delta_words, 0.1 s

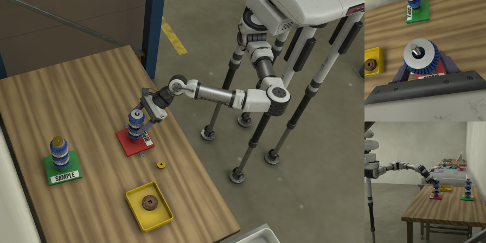R 6 1336 934, -63 71 -33, -46 0 89, 70. Camera 1457, 11 81 58, 99 -14 0

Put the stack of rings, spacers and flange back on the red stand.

R right 0 tipaway 0 open 14
